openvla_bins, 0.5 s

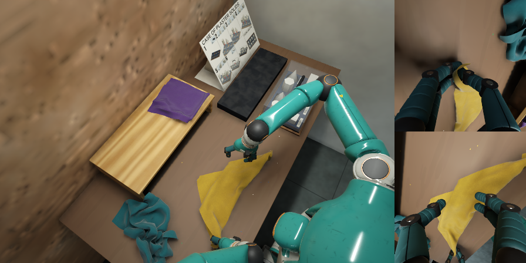R 165 100 1084, -14 44 89, 99 14 9, 54, tips 0 -36 146, 12 35 147, -12 35 146. L 72 423 1011, -39 21 90, -75 -64 -18, 0, tips 0 1 144, 12 -4 147, -12 -4 148. Base. Camera 1121, -4 -51 -86

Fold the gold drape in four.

54 163 117 121 123 78 109 128 128 128 128 128 128 128 128 128 128 128 128 128 128 128 0 128 128 128 128 128 128 128 128 128 128 128 128
